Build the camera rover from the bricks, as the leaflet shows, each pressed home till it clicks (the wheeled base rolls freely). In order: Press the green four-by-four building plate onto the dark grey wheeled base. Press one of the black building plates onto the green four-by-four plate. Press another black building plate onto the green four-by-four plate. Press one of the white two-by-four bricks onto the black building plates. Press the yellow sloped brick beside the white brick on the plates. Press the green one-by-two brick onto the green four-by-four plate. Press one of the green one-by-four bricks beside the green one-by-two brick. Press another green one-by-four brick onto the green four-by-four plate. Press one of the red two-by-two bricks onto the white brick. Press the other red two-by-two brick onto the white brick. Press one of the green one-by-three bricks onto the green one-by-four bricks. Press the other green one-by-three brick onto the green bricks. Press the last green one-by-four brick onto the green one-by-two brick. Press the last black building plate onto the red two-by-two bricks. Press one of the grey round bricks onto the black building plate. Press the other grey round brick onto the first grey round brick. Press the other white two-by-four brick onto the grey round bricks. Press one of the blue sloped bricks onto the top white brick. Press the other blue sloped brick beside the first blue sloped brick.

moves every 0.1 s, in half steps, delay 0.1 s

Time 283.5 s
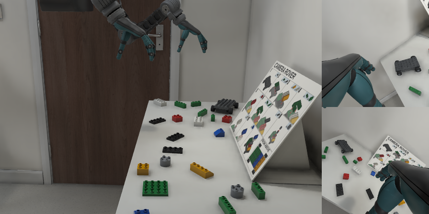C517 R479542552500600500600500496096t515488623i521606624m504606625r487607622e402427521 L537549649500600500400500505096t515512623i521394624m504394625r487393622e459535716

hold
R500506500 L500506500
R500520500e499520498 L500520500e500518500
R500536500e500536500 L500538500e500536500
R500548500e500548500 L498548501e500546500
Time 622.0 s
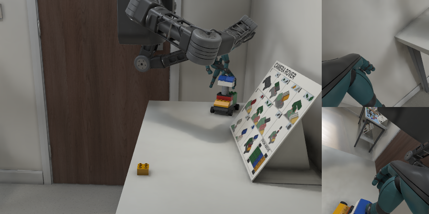C517 R562567613500600501412500547044t515518624i523577625m506577625r490540566e536532534 L583601690500600500402500518096t515512623i521394624m504394625r487393622e479576729

R495520498t500497501
R495520498
R496522500t501496501
R496520500
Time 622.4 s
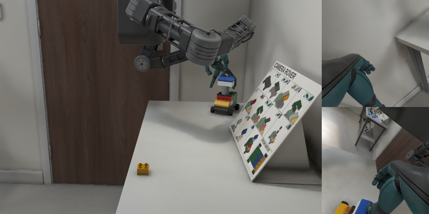C517 R562567613502600500412502547043t514519624i523577625m506577626r490540566e536532533 L583601690500600500402500518096t515512623i521394624m504394625r487393622e479576729

R498516501t501495502
R500508500t502495502
R500504500
R502500499t502494501e504494500
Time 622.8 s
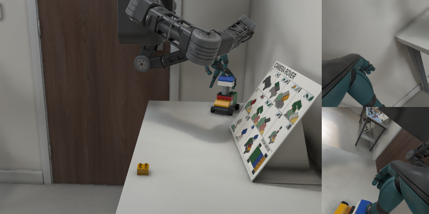C517 R562567614502600500412502547044t515518625i523577625m506577626r490540566e536532533 L583601690500600500402500518096t515512623i521394624m504394625r487393622e479576729

R504496499
R504492499
R504486500t500496500
R503482501t499498499
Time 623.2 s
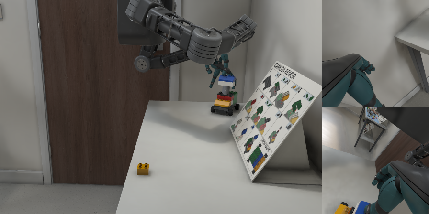C517 R562566613500600500412500547049t516513625i523577625m506577626r490540566e537531533 L583601690500600500402500518096t515512623i521394624m504394625r487393622e479577729

Rt499502499
R498496501498500501500t499504499
hold
R500500500
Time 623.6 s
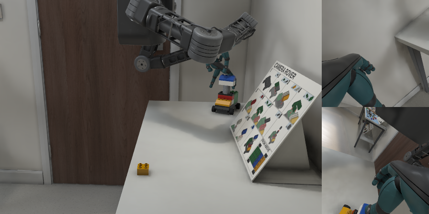C517 R562564614500600500412500547047t515515624i523577625m506577626r490540566e537530534 L583601690500600500402500518096t515512623i521394624m504394625r487393622e479577729

R499498498500502500500t500494500i500507500m500507500
R493494494500508500500
R484490491500514500500
R475488486500524500500
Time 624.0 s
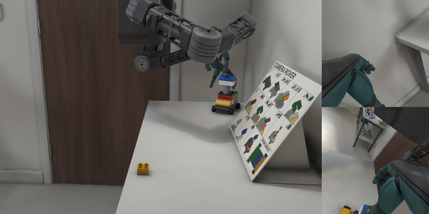C517 R561563613500600499414500551057t515511624i523583625m506583626r490540566e537530533 L583601690500600500402500518096t515512623i521394624m504394625r487393622e479576729

R468486482500532500500
R464490477500536500500
R464496477502536499500
R464500479502536499500
